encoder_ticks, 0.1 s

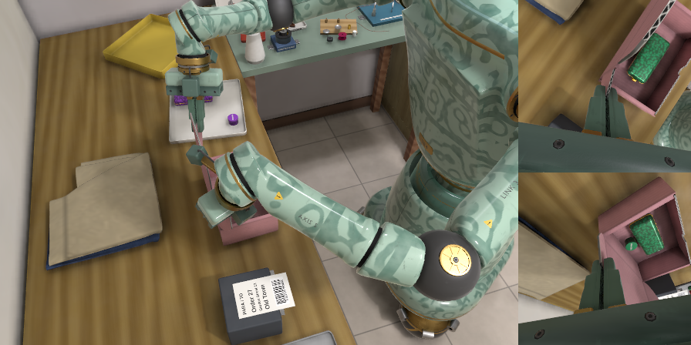R joints 84 26 -48 81 108 -112 10, 661 -127 150, 16 38 -91, -93 35 -1, 1. L joints 93 31 -66 82 112 -96 8, 658 110 149, 17 -39 -90, -93 -38 -1, 1. Torso joints 151. Base. Camera 691 593 824, -14 -63 -77, -96 28 -6
3002,2346,1500,2968,3282,772,2159,1,3111,2395,1295,2978,3322,961,2136,1,151,0,0,2048

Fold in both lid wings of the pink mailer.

2994,2366,1483,3031,3236,803,2289,0,3120,2408,1271,3029,3277,983,2281,0,151,0,0,2048
